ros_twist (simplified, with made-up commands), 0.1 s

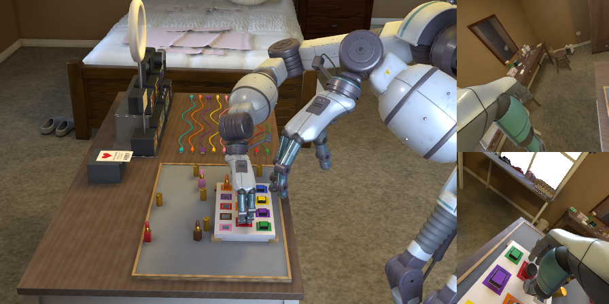R 681 -159 69, 1 -1 -100, 32 95 0, 45, tips 22 25 153, 34 90 155, 9 91 155. L 749 258 432, 0 0 -100, -94 -34 0, 119, tips 22 14 152, 30 -130 154, 6 -130 154. Camera 1245 1068 962, -34 -82 -46, -93 38 2

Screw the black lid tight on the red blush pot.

right_twist: {linear: {x: -0.006, y: 0.007, z: -0.004}, angular: {x: 0.02, y: -0.01, z: 1.40}}
right_gripper: {position: 0.045}
right_thumb: {thumb_x: 0.000, thumb_y: 0.000, thumb_z: 0.000}
right_index: {index_x: 0.000, index_y: 0.000, index_z: 0.000}
right_middle: {middle_x: 0.000, middle_y: 0.000, middle_z: 0.000}
left_twist: {linear: {x: 0.000, y: 0.001, z: 0.000}, angular: {x: 0.00, y: 0.00, z: 0.00}}
left_gripper: {position: 0.119}
left_thumb: {thumb_x: 0.000, thumb_y: 0.000, thumb_z: 0.000}
left_index: {index_x: 0.000, index_y: 0.000, index_z: 0.000}
left_middle: {middle_x: 0.000, middle_y: 0.000, middle_z: 0.000}
